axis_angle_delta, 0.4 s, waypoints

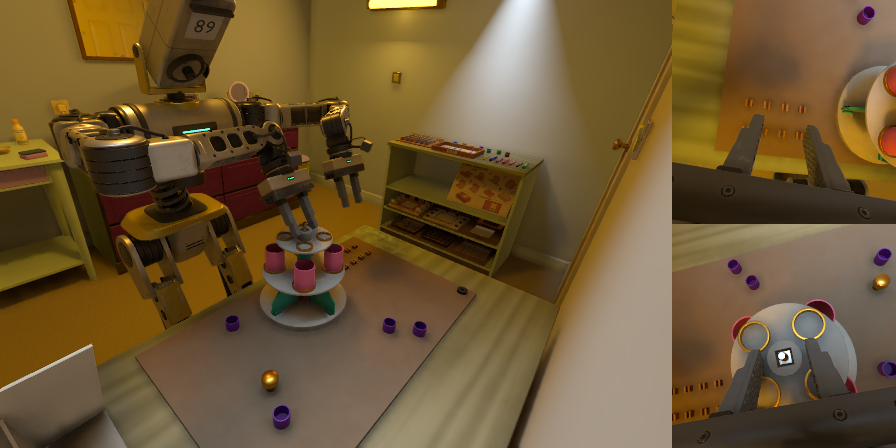R 459 18 211, 57 -3 -82, -6 -100 0, 42. L 428 249 193, 42 -6 -91, -15 -99 0, 40. Base. Camera 883 -454 547, -52 72 -46, 79 61 6

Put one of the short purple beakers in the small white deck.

right position: 1.6 -2.1 4.2; rotation: -0.01 0.48 -0.88 3.2
base: 0.0 0.0 0.0
